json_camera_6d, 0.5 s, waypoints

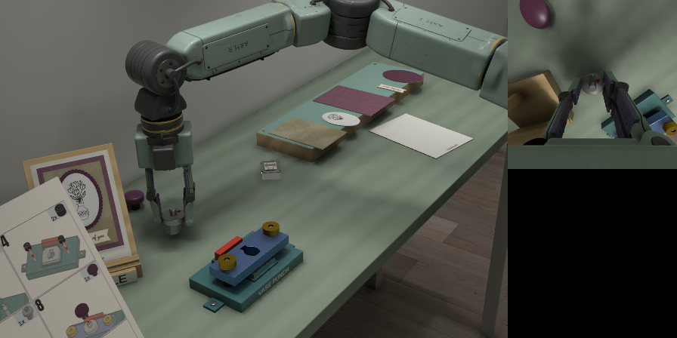R -131 67 1153, 4 87 48, 100 -7 4, 36. Base. Camera 660, -4 -87 -48
{"arm": {"position": [-0.131, 0.067, 1.153], "rotation": [-0.068, -0.480, 0.875, 0.997, -0.072, 0.038], "gripper": 0.036}, "base": [0.000, 0.000, 0.000]}

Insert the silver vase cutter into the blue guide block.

{"arm": {"position": [-0.107, 0.036, 1.119], "rotation": [-0.230, -0.472, 0.851, 0.973, -0.088, 0.214], "gripper": 0.027}, "base": [0.000, 0.000, 0.000]}
